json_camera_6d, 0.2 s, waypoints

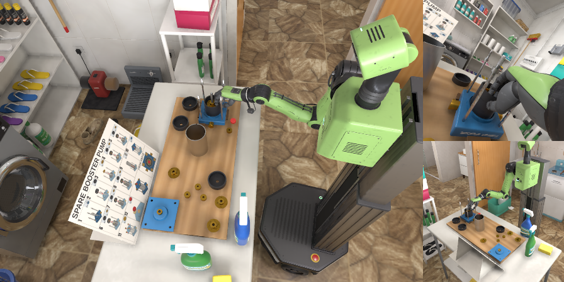R 41 -174 1363, -42 36 83, -81 -56 -17, 13, tips 15 33 124, 23 60 125, 7 61 125, -10 40 66. Base. Camera 1169, -7 -54 -84
{"arm": {"position": [0.041, -0.174, 1.363], "rotation": [-0.400, 0.746, -0.532, -0.813, -0.557, -0.170], "gripper": 0.013, "thumb": [0.015, 0.033, 0.124], "index": [0.023, 0.060, 0.125], "middle": [0.007, 0.061, 0.125], "ring": [-0.010, 0.040, 0.066]}, "base": [0.000, 0.000, 0.000]}

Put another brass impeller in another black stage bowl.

{"arm": {"position": [0.042, -0.186, 1.343], "rotation": [-0.401, 0.746, -0.531, -0.812, -0.558, -0.171], "gripper": 0.013, "thumb": [0.015, 0.033, 0.124], "index": [0.023, 0.061, 0.125], "middle": [0.007, 0.060, 0.125], "ring": [-0.010, 0.041, 0.065]}, "base": [0.000, 0.000, -0.001]}
